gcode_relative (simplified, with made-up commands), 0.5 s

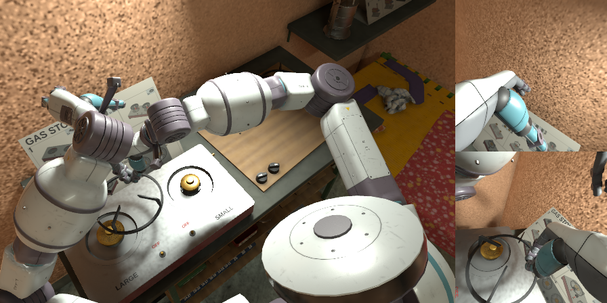R 625 258 208, -4 8 -100, 60 80 4, 0, tips 22 47 153, 30 65 155, 7 65 153. L 738 280 412, 70 -37 -61, -55 -83 -11, 119, tips 21 13 152, 30 -130 154, 6 -130 154. Camera 64 254 1013, 52 -27 -81, -44 -90 2

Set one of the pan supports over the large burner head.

T1 G91 G1 X-29.3 Y73.0 Z-47.5 A0.3 B0.2 C5.8 S0.6
